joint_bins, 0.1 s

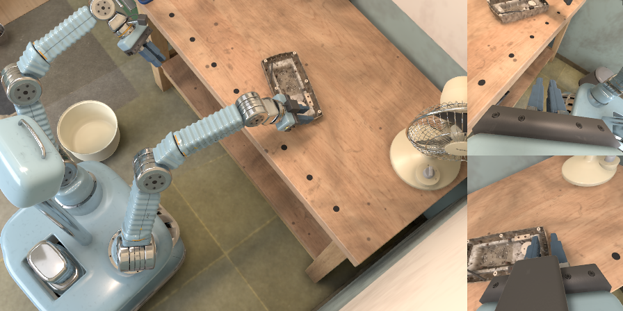R joints 129 -43 92 60 21 53 7, 677 -314 902, 70 -36 -62, -46 -89 0, 24. L joints -4 8 8 73 23 82 117, 489 118 917, 20 -72 -66, -96 -29 2, 13. Torso joints 203. Camera 41 -618 2259, 27 25 -93, 71 -71 2

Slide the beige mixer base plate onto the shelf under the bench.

128 127 129 133 129 123 127 65 128 128 128 128 128 128 128 35 128
